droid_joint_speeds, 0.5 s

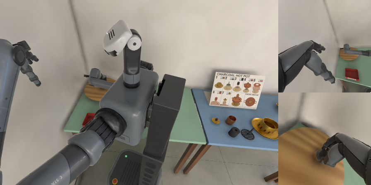R joints 7 23 -10 99 -14 -102 87, 507 -402 852, 0 -1 -100, 17 -98 0, 26, tips 17 25 123, 25 68 124, 6 67 124, -13 40 63. L joints 37 96 26 129 132 -76 32, 362 150 1381, 0 -33 -94, -77 61 -21, 96, tips 17 13 122, 29 -106 123, 6 -107 125, -18 -107 121. Torso joints 694. Base. Camera -117 413 1678, 23 -70 -68, -94 -35 5

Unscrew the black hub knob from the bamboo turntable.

[-0.49, 0.70, 0.10, 0.42, 1.11, 1.25, -1.58, 0.89, -0.001, 0.012, -0.005, 0.000, -0.004, -0.001, 0.000, -0.005, -0.001, 0.000, 0.002, -0.009, 0.01, 0.01, -0.02, -0.01, 0.00, 0.01, -0.01, 0.00, 0.000, 0.000, 0.000, 0.000, 0.000, 0.000, 0.000, 0.000, 0.000, 0.000, 0.000, 0.000, -0.001, 0.000, 0.000, 0.000]
